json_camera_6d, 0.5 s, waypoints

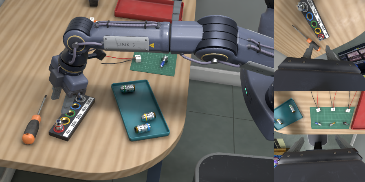R 119 -261 1395, -7 75 66, 6 -66 75, 110. L -201 30 1194, -31 72 62, 55 67 -50, 44. Camera 944, 7 -75 -66
{"right": {"position": [0.119, -0.261, 1.395], "rotation": [-0.996, -0.091, 0.003, 0.062, -0.658, 0.750], "gripper": 0.110}, "left": {"position": [-0.201, 0.030, 1.194], "rotation": [0.773, -0.192, 0.604, 0.555, 0.667, -0.498], "gripper": 0.044}}

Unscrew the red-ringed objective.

{"right": {"position": [0.123, -0.267, 1.401], "rotation": [-0.996, -0.091, 0.003, 0.063, -0.658, 0.750], "gripper": 0.110}, "left": {"position": [-0.213, 0.056, 1.218], "rotation": [0.803, -0.139, 0.579, 0.503, 0.680, -0.533], "gripper": 0.044}}
